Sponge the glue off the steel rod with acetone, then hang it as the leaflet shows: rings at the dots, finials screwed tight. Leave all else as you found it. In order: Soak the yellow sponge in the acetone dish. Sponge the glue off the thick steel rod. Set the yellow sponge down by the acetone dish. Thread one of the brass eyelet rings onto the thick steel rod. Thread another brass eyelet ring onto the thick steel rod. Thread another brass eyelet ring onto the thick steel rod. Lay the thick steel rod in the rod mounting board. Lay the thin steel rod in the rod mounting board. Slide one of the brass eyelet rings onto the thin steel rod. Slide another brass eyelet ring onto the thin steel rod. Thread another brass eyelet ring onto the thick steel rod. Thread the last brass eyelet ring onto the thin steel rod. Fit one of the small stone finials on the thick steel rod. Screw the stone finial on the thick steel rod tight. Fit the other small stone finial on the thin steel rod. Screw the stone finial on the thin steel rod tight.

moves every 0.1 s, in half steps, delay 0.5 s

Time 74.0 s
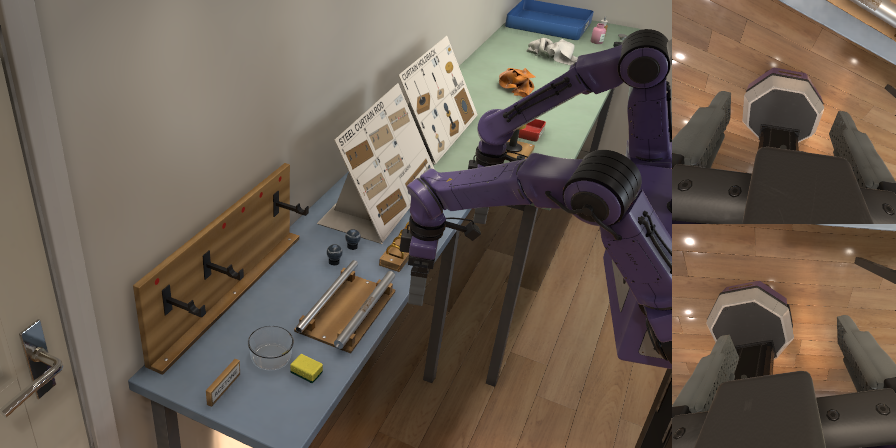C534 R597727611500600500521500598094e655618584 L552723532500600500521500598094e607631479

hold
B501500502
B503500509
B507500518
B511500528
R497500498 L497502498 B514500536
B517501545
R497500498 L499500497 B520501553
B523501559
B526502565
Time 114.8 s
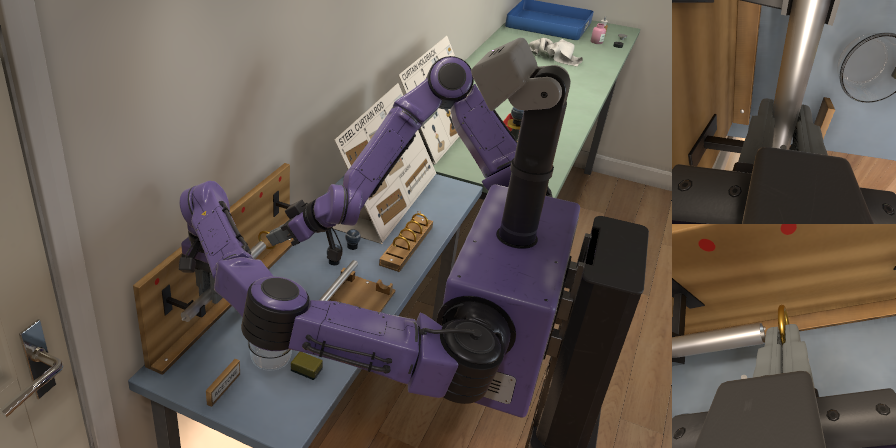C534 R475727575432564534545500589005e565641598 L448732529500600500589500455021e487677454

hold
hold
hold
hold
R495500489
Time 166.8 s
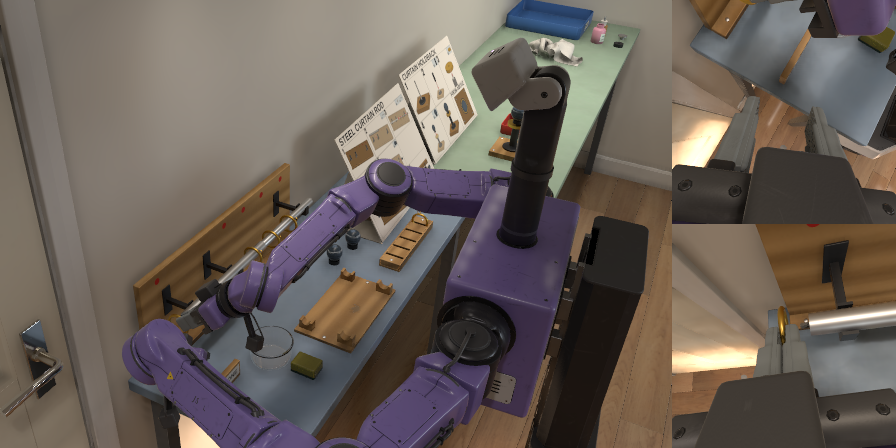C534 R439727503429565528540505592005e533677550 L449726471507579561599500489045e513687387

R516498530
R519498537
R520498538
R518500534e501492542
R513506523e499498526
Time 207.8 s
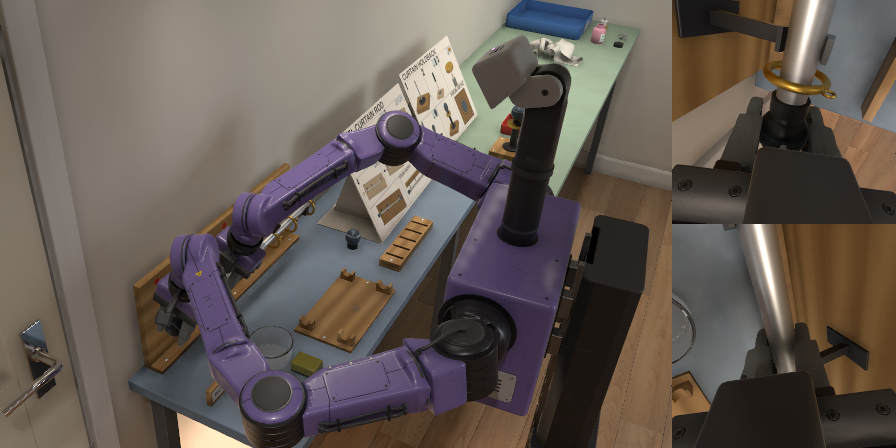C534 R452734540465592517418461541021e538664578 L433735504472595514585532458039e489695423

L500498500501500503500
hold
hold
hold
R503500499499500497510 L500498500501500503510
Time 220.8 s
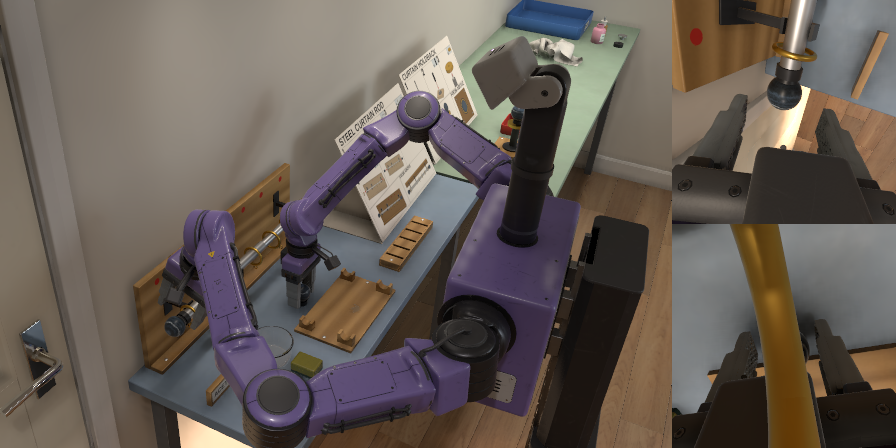C534 R492764568500600500545500589055e553663604 L439719501467593516583537458066e490689418

R500496500 L530504508501490498500
R502486501 L564508519502480494500
R502470501 L594512529501470491500
R502442501e509482501 L623518547502458487500e490480529
R505420503500498500500e527462506 L636524563502448482500e484474552
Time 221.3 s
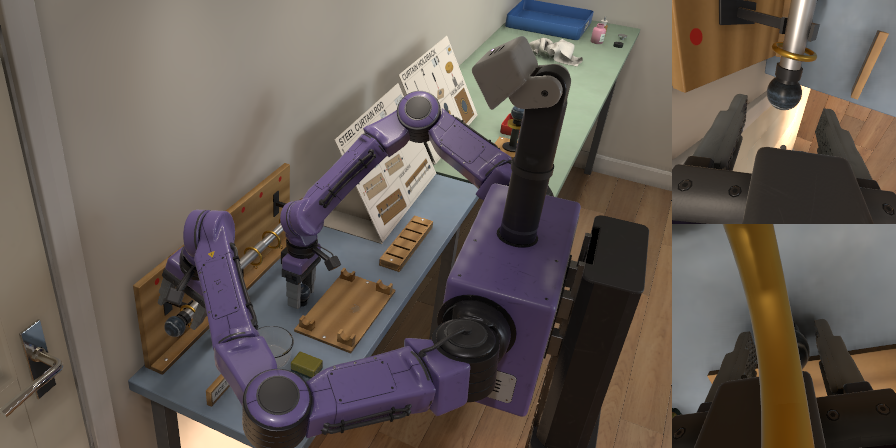C534 R492764568500600499545501589055e553664604 L439719501467593516583537459066e490689418

R518404519498488499500e548458522 L636528584503440481500e479470582
R538402540497476498500e570460540 L627530602503434478500e477462610
R564402562496460495500e595472559 L613530622503430478500e482462635
R581404581494448494500e615486570 L600532635504428476500e490466650
R593408591493442496500e628500572 L590532642504426476500e505474658
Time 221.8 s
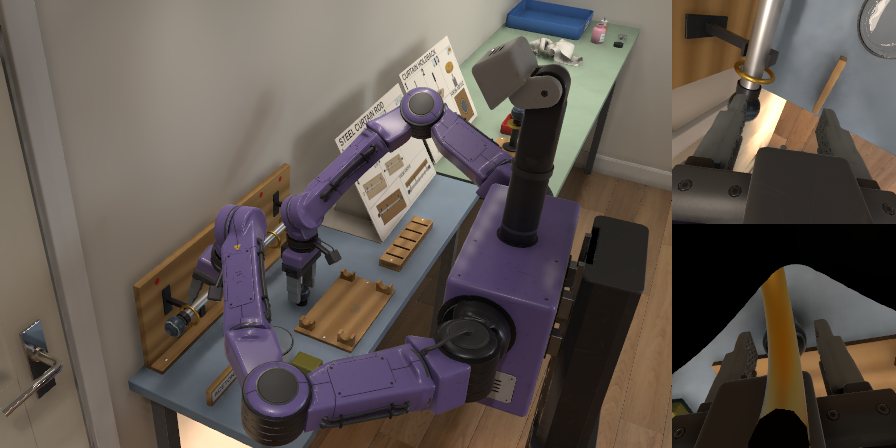C534 R492758568500600500545500589055e554661605 L454721507469594512591533475066e490687419

R599414596492438494500e636512567 L580532646504426476490e518482659
R606428600493434493500e637528561 L569532652506428477500e531494661
R612446606493430493500 L558532654505428479500e545506658
R615468611493426493500 L544538650506434480500e555516648
R616486614493426493500 L532550635505442482500e560530630
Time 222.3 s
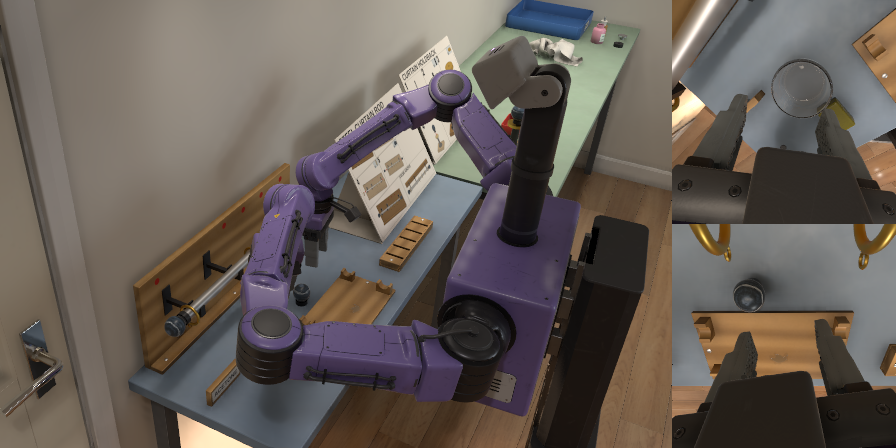C534 R500740577501600498528502596055e569654613 L476727526479598503597520515066e486680441

R612500606493430493500 L520570595506460487500e545542588
R598506595493438493500 L511586556504476493500e528550548
R575508572496452492500 L503582521e509546518
R551506549499466494500 L500566507e504536505
R530504527501480496500 L497540501
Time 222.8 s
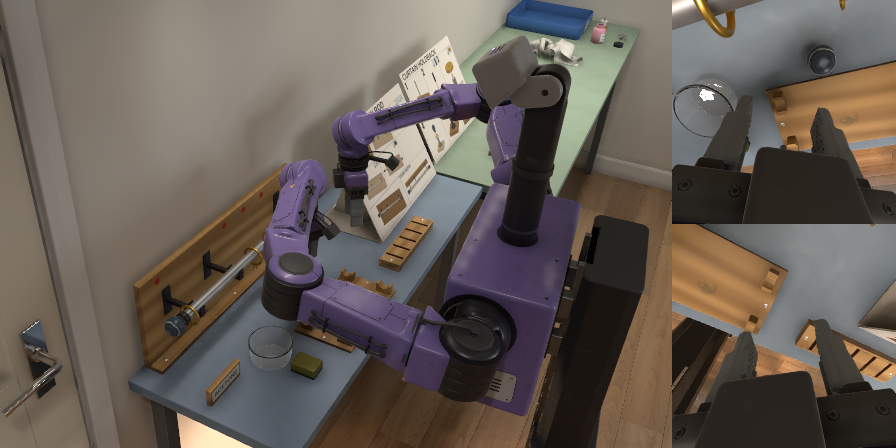C534 R521726597505600494483507598055e597661626 L489734556494600498579506561056e492678473

hold
hold
R503500502
hold
hold
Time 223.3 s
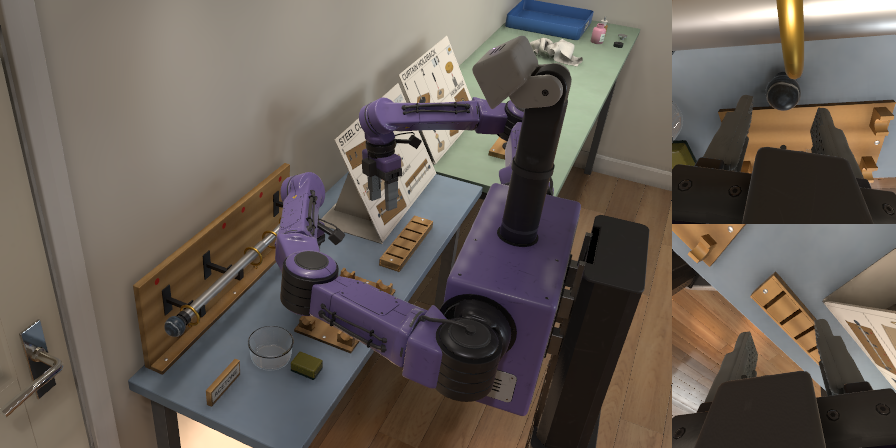C534 R539727616511599493445512583055e616675629 L492749569500600499566500575056e498687486

R500500500 L500514500
L498528499
L498544499
L498548499
L501548498e503530499
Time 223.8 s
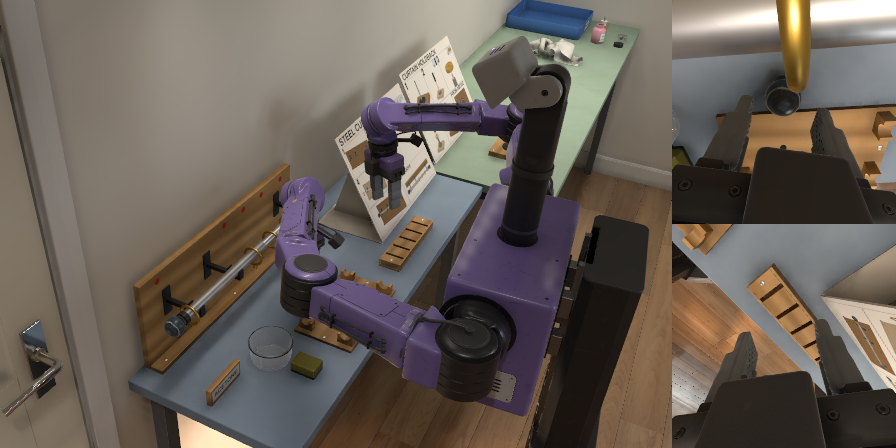C534 R541727617513599494443512581055e617677629 L492751569500600500566500575056e498688486

L501542498
L501528498
L500516500
hold
hold
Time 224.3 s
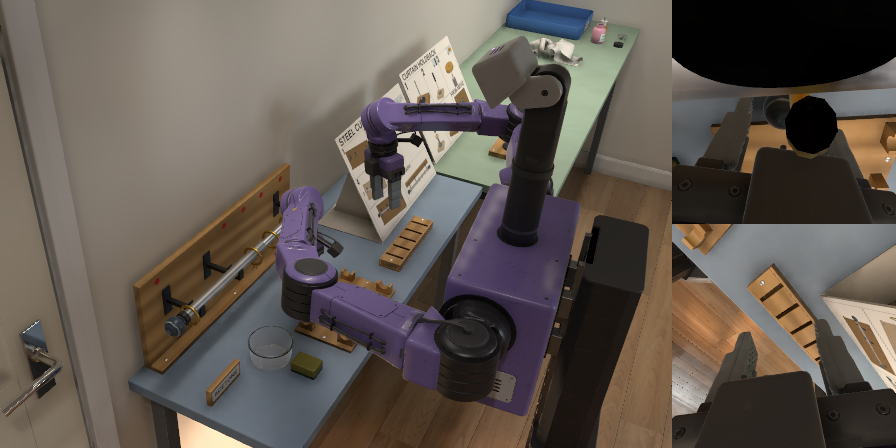C534 R541727617513599494443512581055e617677629 L492757569500600499567500575056e499690486

hold
L500500500500500500460
L500500500500500500460
L500500500500500500461
hold
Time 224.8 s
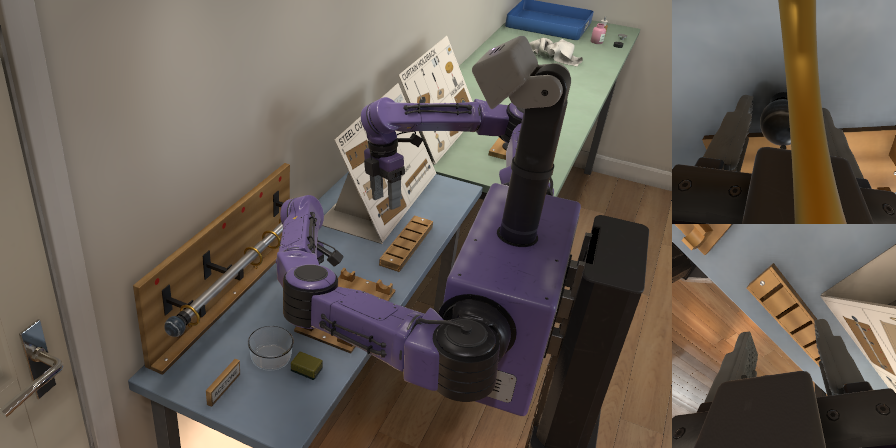C534 R540727617513599494443512581055e617677629 L492762569500600500566500575056e499694486

hold
hold
R495498489504490501500 L500486500
R488498478510476499500 L501468498
R476496453522452500500 L499438497503502499500
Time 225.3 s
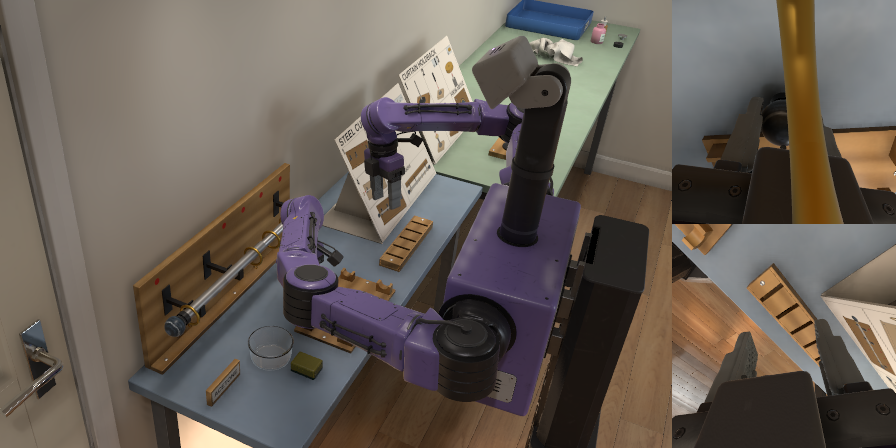C534 R541727617513599494443512581055e617677629 L492762569500600500566500575039e499694486

R466492432532432500500 L498416489506504499500e481460478
R456488415539416500500 L495408465520520492500e452470422
R450488409543410497500 L493412435537536484500
R448488405544406499500 L488418407554552476500e427524311
R443488402544404499500e393434466 L484422391562560472500e445550295
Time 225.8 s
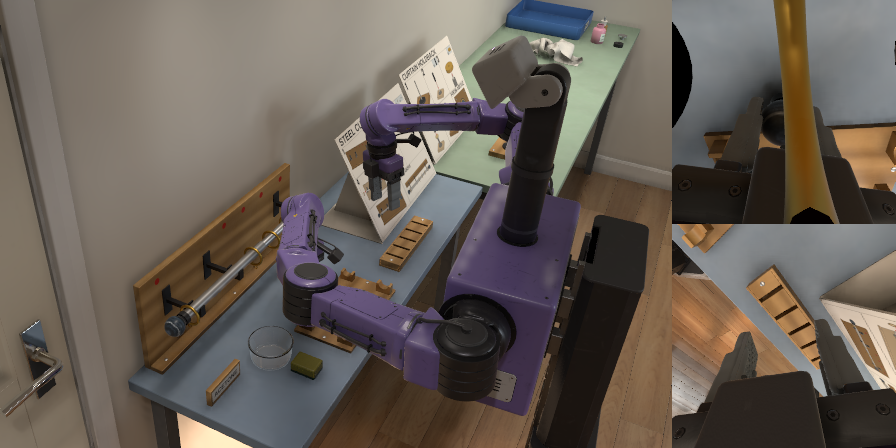C534 R540727615513599498437510577055e616676629 L492760569500600500567500575039e499693486

R444486400544404499500e393444459 L479426385568564471500e474566299
R442486400542404499500e393456452 L475430387569564472500e497570322
R442486400542404499500e396462447 L469432392567562473500e513564352
R440486399542404499500e400470445 L465438402563558475500e520554388
R441486395543402500500e404480442 L469450421551548481500e519540426
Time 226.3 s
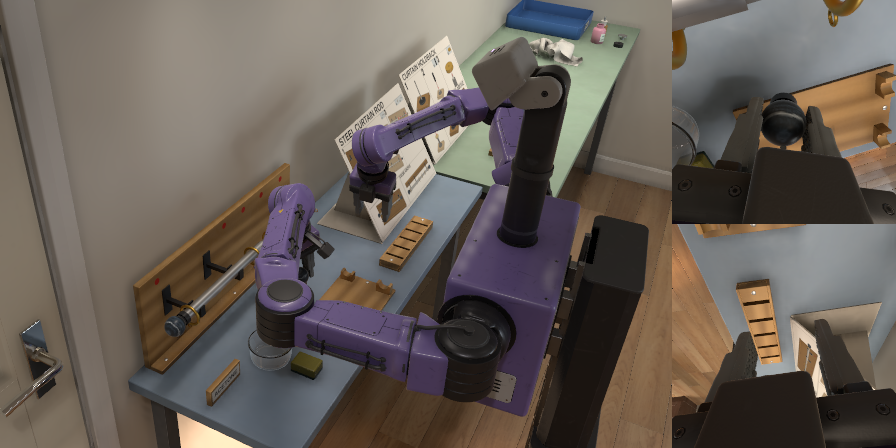C534 R531725599506595531405496530055e600662627 L491742559511597520579480558039e489689468

R439484394544402499500e411490442 L476464443538536487500
R440484392543402500500e419504448 L486480467523522491500
R441484390543404500500e426512453
R441484388543404500500e433522460
R440484385543404500500e439532466 L500498500
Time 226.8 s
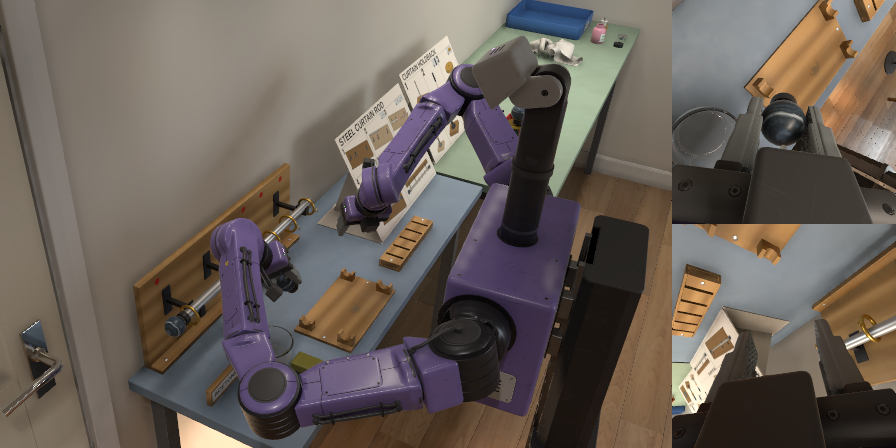C534 R519722579477582553407498463055e578652617 L485729537542576549586449504039e487701434

R441484383543404500500e446542476
R441486383543404500500e454548486
R444486385543404500500e464552493
R447490392540410501500e472548495
R452498422529434500500e480542501
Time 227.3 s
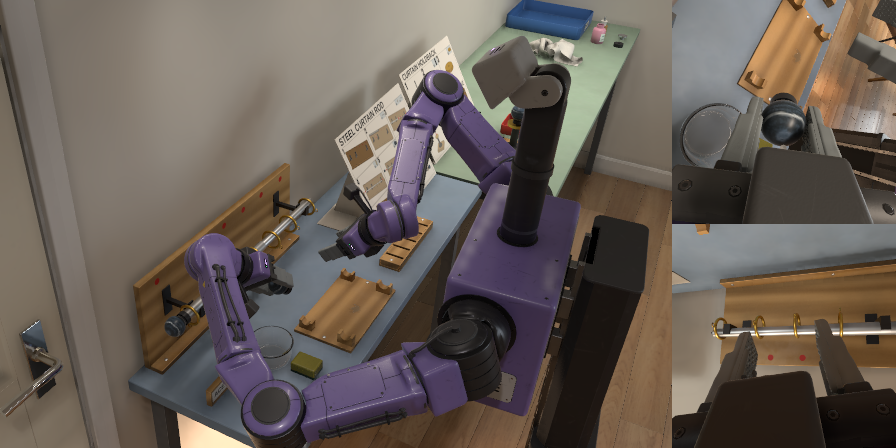C534 R507719556442566549450519415055e561652606 L483725532553567553583446487039e489705428

R455506455516460501500e488534504
R468508483507482500500
R482506498502492501500
hold
hold
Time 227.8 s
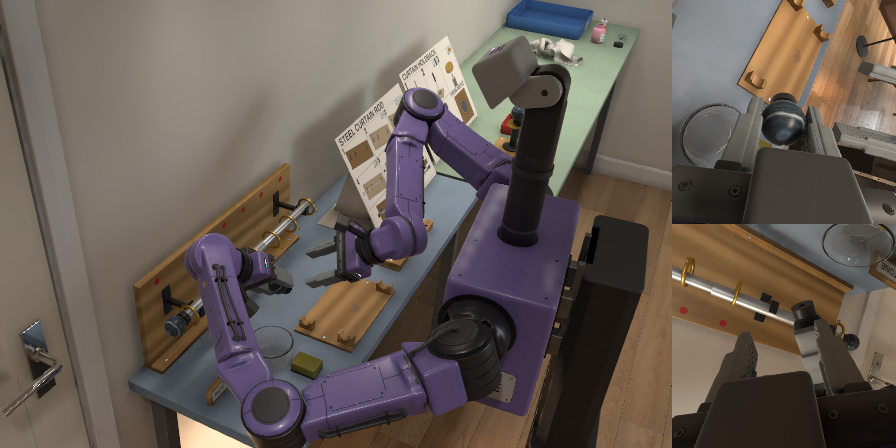C534 R496717533420556521509546412055e552660601 L483725532552567553583446487039e489705428

hold
hold
R490506501
R478512500
R467520502
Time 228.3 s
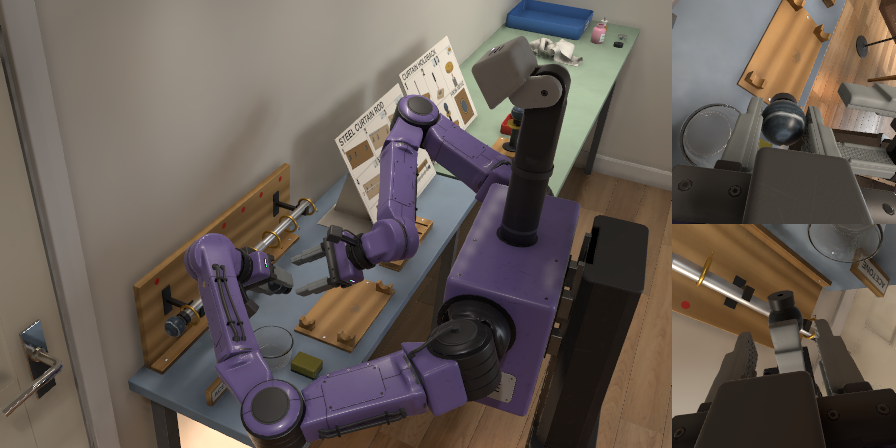C534 R491718529417555513520550416055e550665602 L483725532553567553583446487039e489705428

R459526504
R454530508502500501500e487526494
R454530508e487528494
R458528508e489526495
R467522507500500500500e492520497
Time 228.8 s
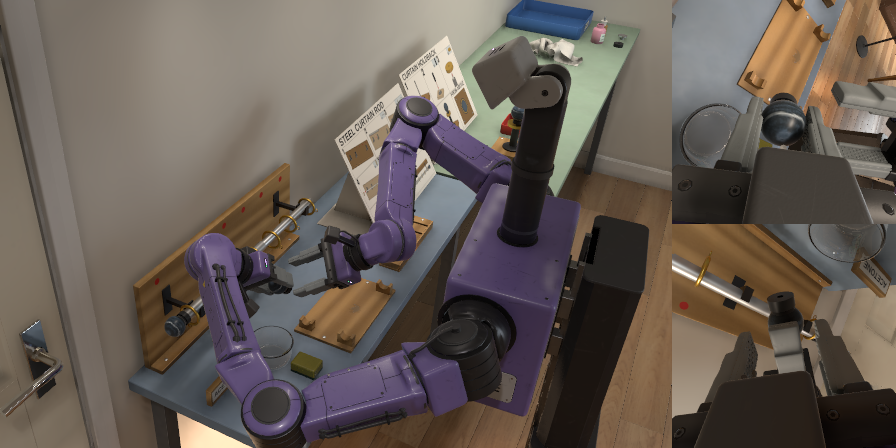C534 R489719530417555513520550416055e550665602 L483725532552567553583446487039e489705428

R479514503
R490506501
hold
hold
hold
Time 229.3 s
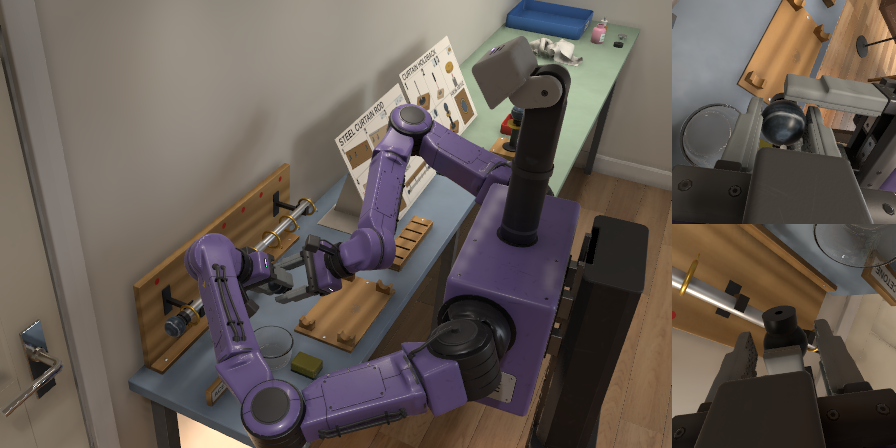C534 R480725531417554514520551416055e547670601 L483725532552567553583446487039e489705428

R500500500500500500460
R500500500500500500460
R500500500500500500460
hold
hold
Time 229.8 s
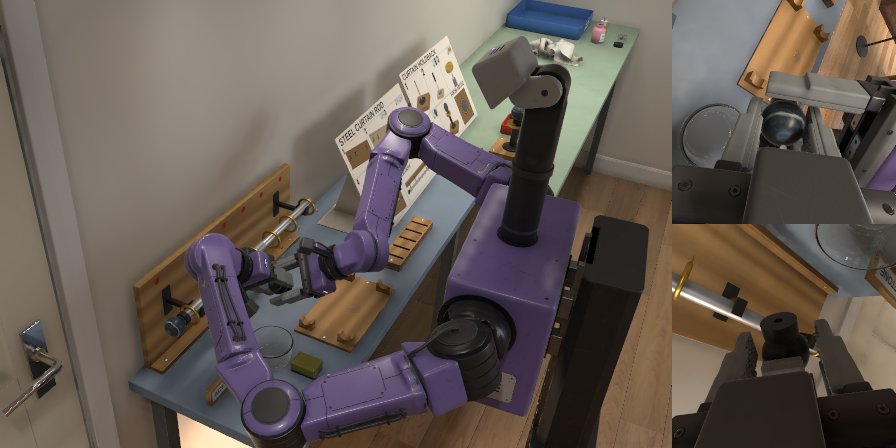C534 R478726531417554514520551416055e547671600 L483725532553567553583446487039e489705428

hold
hold
hold
L501500498500500500517
hold
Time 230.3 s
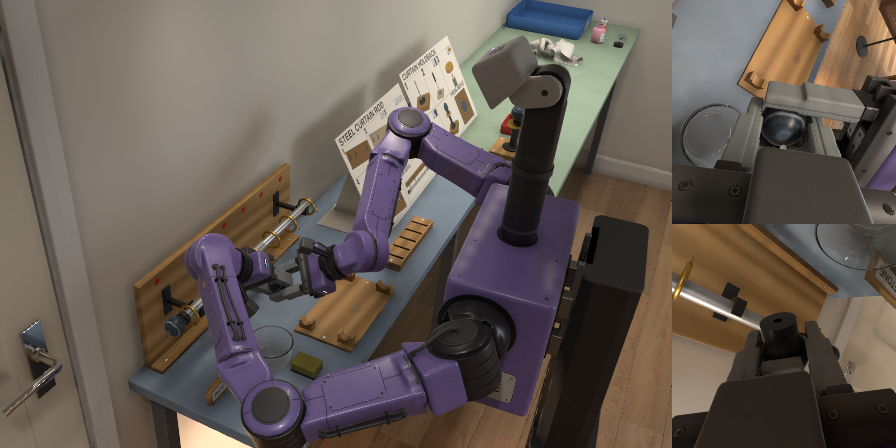C534 R478726531417554513520551416038e547671600 L483725532552567553583446487039e489705428

hold
hold
hold
hold
L497494498
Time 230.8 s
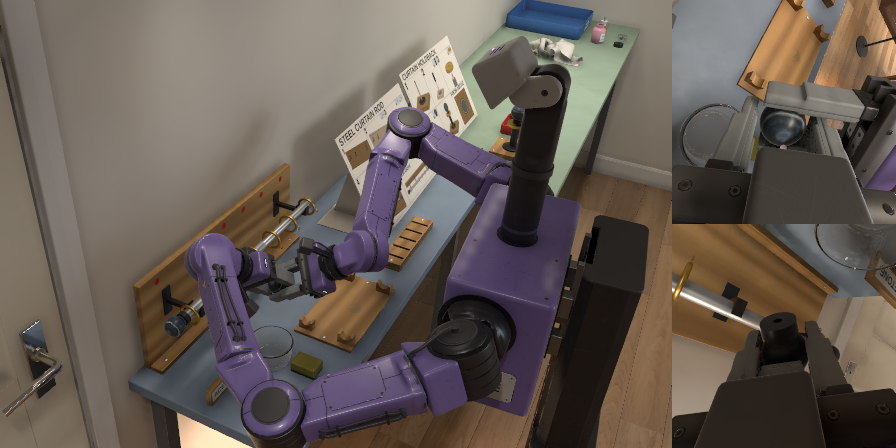C534 R478726531417555513520551416038e547671600 L483725532552567553583446487056e489705428

L490486491
L478472478
L466456465
R504498505497504501500 L460450459
R509496516489512502500 L464452464
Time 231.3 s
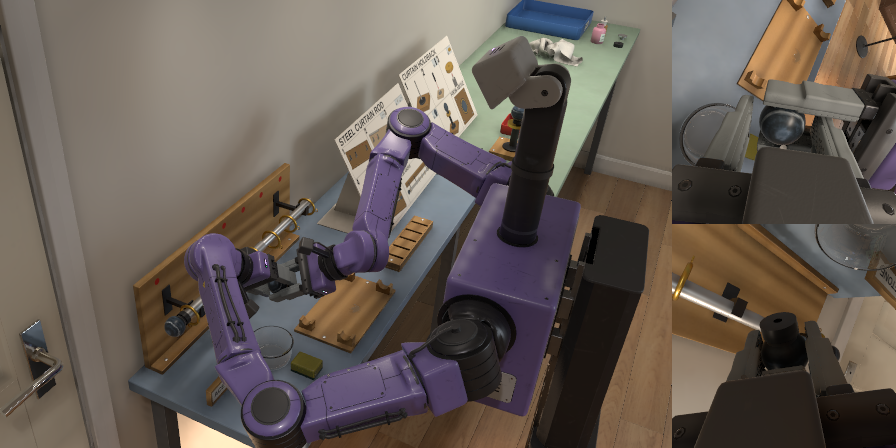C534 R478726531417555514520551416038e547671600 L483725532553567553583445487056e489705428

R519494539476528503500 L476466474
R530490566461546505500e529506536
R541486590449562507500e541506550 L495492497
R547484602441572509500e550508555
R550486608437576508500e561508560
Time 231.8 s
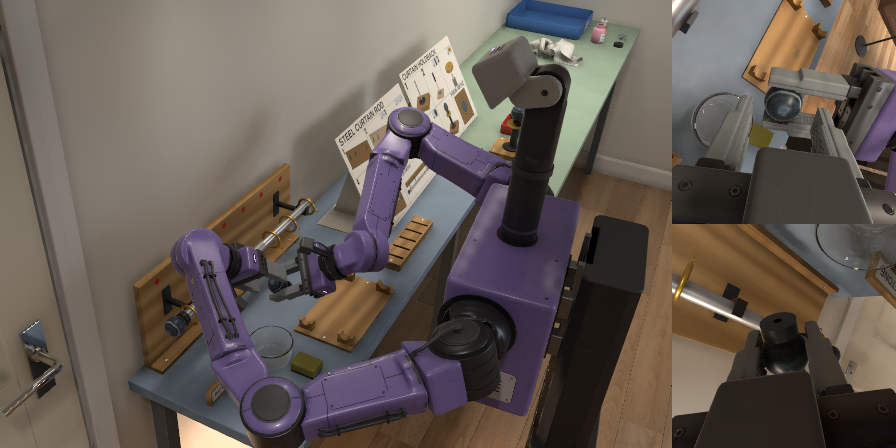C534 R478726531417555514519550416038e547671600 L478718526552567553583446487056e489701426

R550486608436578510500e566504559
R547488609434578509500e573504556
R544486607436580510500e575500553
R539488606435580507500e581502552 L506502506498500503500
R536490604435580507500e581504545 L510502517495502511500
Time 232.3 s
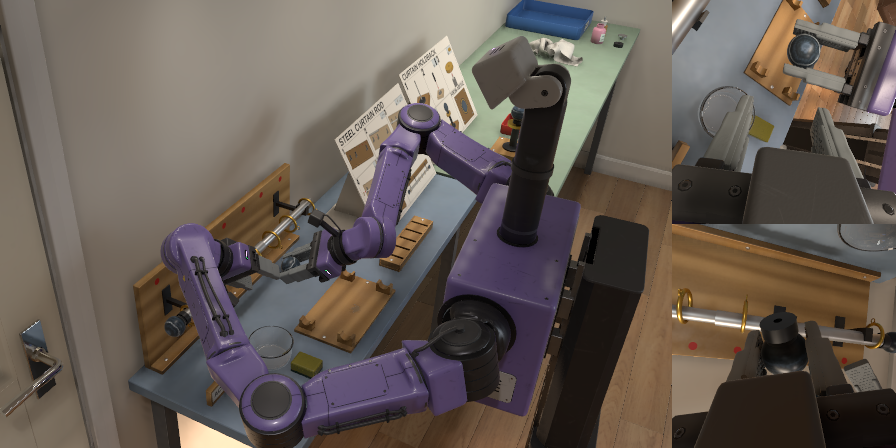C534 R485724546422557525485522404038e553672608 L475715524552567553583446487056e489698425

R530490602434580509500e585506543 L524506540490508525500e492494533
R526490602434580509500e585508538 L542510570487514542500e485484562
R521488601434578509500e584510533 L554514599483520558500e481472593
R517488600434578509500e580512528 L558514626478522572500e482458623
R515490599434578509500e576514523 L549512642475524580486e490444655
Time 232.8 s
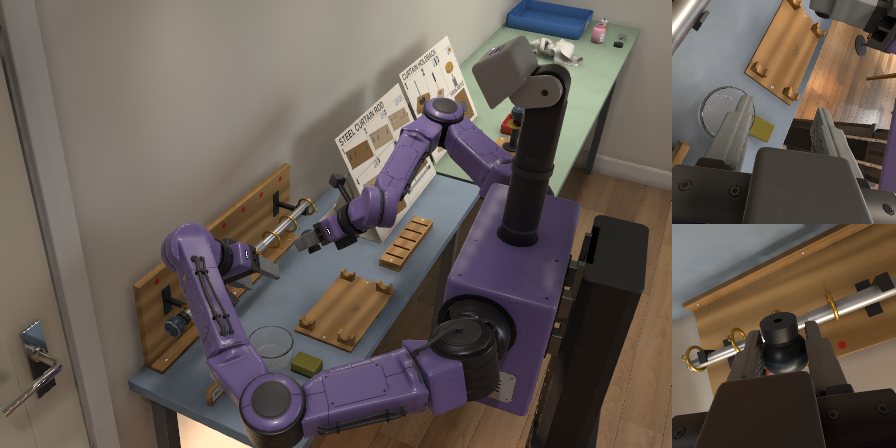C534 R494722567435568535437479425038e568673620 L475715524552567552583446487056e489698425

R512490597436578510500 L533510655474524581500e509436677
R508490599442570507500 L514508661476524583500e533436691
R500488604455556506500 L494508667476524578500e559442692
R493488596469538503500 L481506661479522575500e581454685
R491488578483520503500 L474506649481520567500e596468668
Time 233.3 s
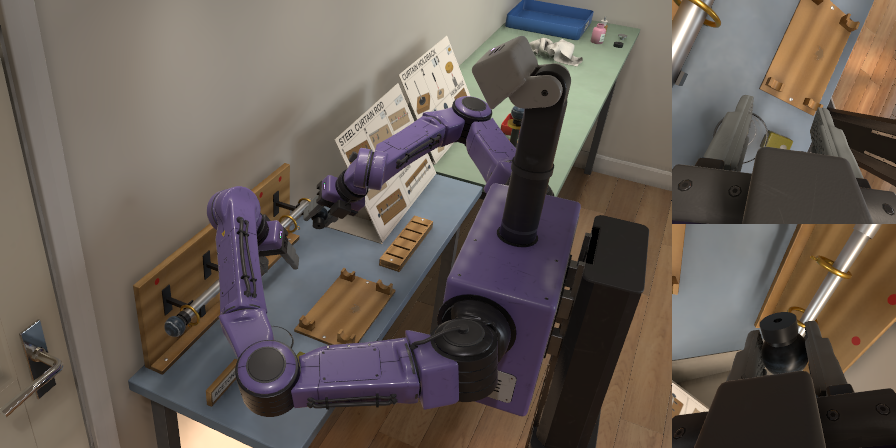C534 R498720588451581532413453485038e585675627 L484718541531587539595474481056e486695438

R491492552 L473514622486514553500
L472528585492510538500
R497496508 L473544551496506524500
L472556527
R498498499 L474560517
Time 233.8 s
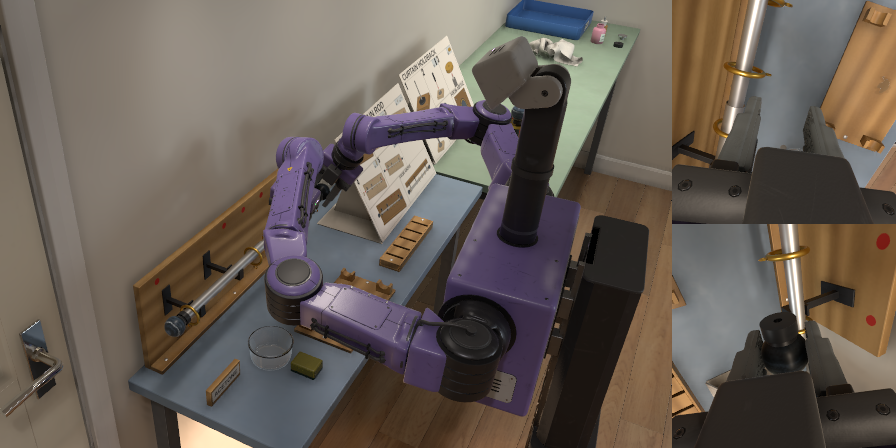C534 R499718608459588522420453538038e597678630 L485720573486597521592520465042e493683476

L476554510
L484540509
L491524503
L497510501500500500460
L498502499500500500460
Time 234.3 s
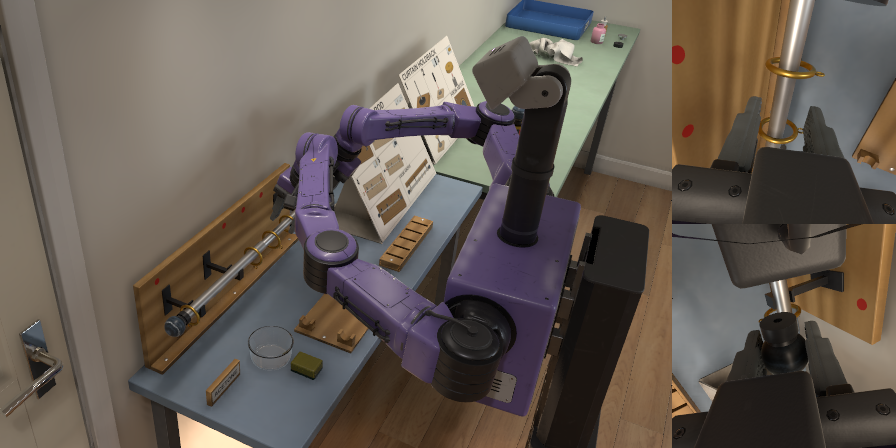C534 R498717613458588521421453540038e599679630 L480726588467593516583536458042e507682496

L498500499500500500467
hold
hold
L500502500
L500504500
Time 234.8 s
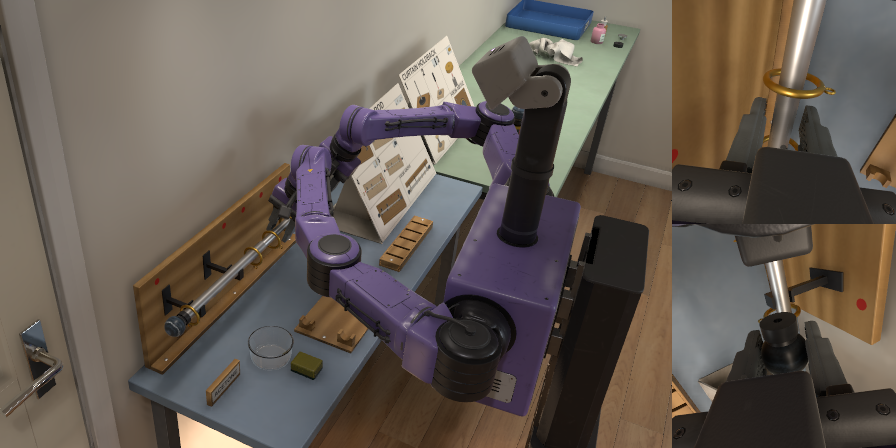C534 R498717613458588521421453540038e599679630 L477734590467593516583537458019e509686498

hold
hold
hold
hold
hold
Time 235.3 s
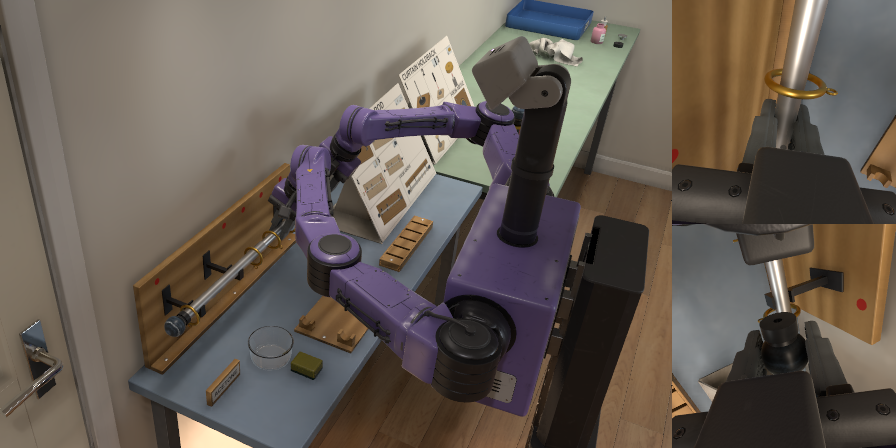C534 R498717613458588521421453540038e599679630 L477734590467593516583537458017e509686498

R498500499
hold
hold
hold
R501506510
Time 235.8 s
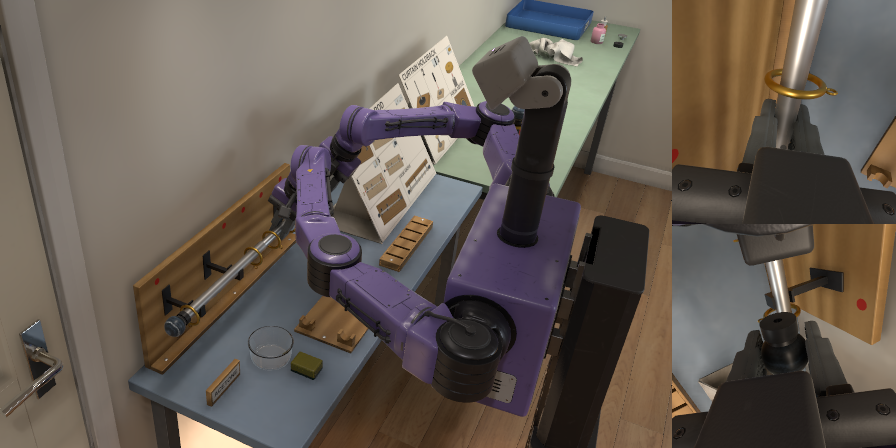C534 R498717613458588521421453540038e599679630 L477734590466593516583537458017e509686498

R503512524
R506526548
R510536567
R512546578
R510552579
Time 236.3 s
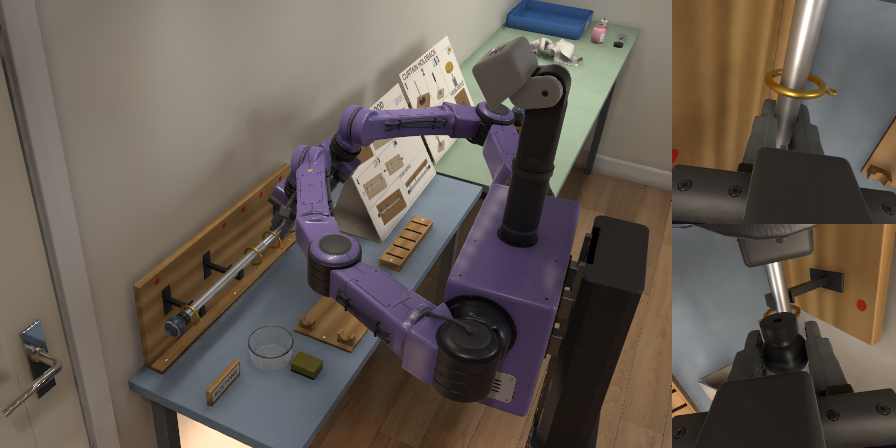C534 R498717612458588521421453540038e598679630 L477734590466593516583537458017e509686498

R498556564
R487558544
R482548519
R482532502
R489516495
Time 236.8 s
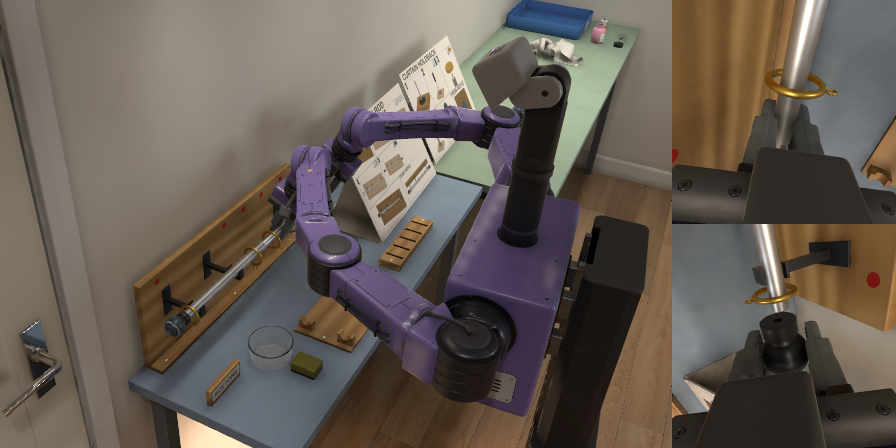C534 R499723623458589521421453540038e603681631 L477734590466593516583537458017e509686498

hold
hold
hold
hold
R497498498
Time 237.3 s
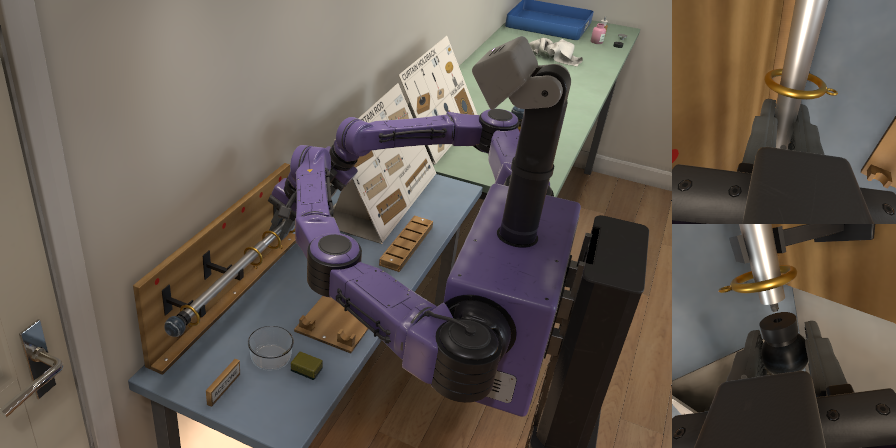C534 R497733630459588521421453540038e603683631 L477734590466593516583537458017e509686498

R496498495
R496498492
R495498489
R495498489
R496498492
